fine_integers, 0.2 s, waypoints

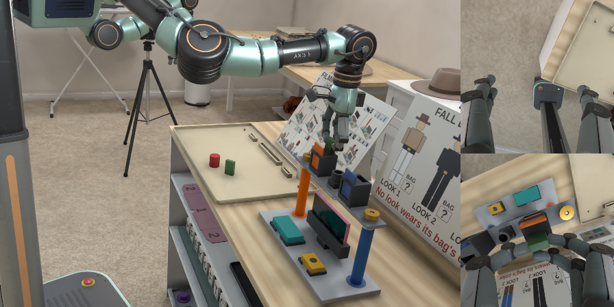R 461 -632 236, 1 3 -100, 58 82 3, 12, tips 0 -18 130, 12 21 131, -12 0 128. L 566 182 217, 0 0 -100, 0 -100 0, 126, tips 0 75 145, 12 -74 147, -12 -74 147. Base. Camera -344 -1259 643, 57 71 -41, 80 -60 8
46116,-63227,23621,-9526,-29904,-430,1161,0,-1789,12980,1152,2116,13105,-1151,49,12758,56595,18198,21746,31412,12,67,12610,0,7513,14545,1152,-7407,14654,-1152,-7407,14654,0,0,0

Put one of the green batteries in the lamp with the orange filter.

46156,-63182,23114,-9519,-29906,-423,0,0,-1121,12653,1151,1101,12692,-1152,37,12763,56610,18197,21737,31410,13,65,12610,0,7516,14543,1152,-7410,14652,-1151,-7410,14652,0,-1,3
